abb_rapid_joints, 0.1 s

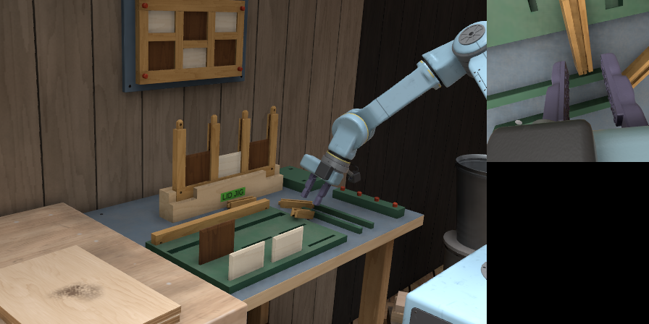R joints 50 60 50 106 -53 31 -82, 589 -77 46, 23 33 -92, 97 3 25, 28. Torso joints 587. Base. Camera -202 987 511, 67 -68 -28, -70 -71 5
MoveAbsJ [49.5,59.9,50.3,105.7,-52.9,31.2,-82.2], vmax, fine, tool0;
g_MoveTo 28.4;
Set_torso [587.4];
Set_base [0.0,0.0,0.0];

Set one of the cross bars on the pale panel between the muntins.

MoveAbsJ [47.5,60.9,48.7,104.4,-53.4,30.5,-81.2], vmax, fine, tool0;
g_MoveTo 25.4;
Set_base [0.0,-0.1,0.0];
